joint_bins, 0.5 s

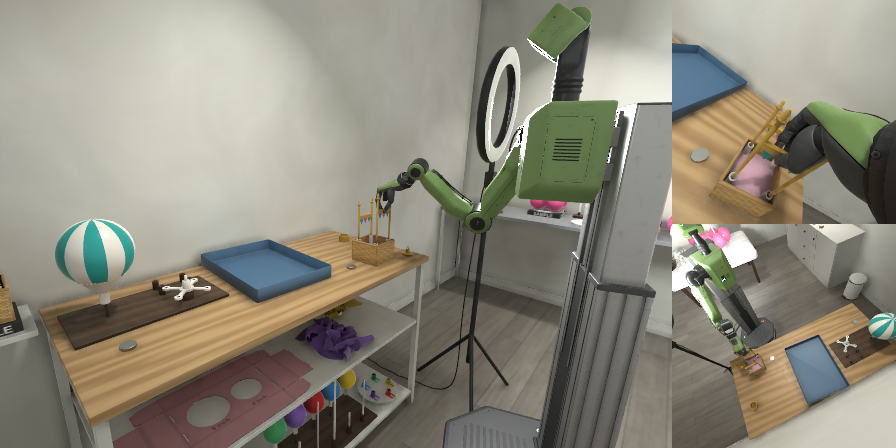R joints 20 17 113 -88 22, 576 -278 229, 18 -6 -98, 92 -36 19, 3, tips 15 37 124, 24 55 125, 6 55 125, -10 43 56. Torso joints 762. Base. Camera 242 1080 521, 36 -90 -25, -93 -37 1

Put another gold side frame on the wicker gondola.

118 127 119 147 129 0 129 128 128 128 128 128 128 128 128 128 128 128 128 128 128 128
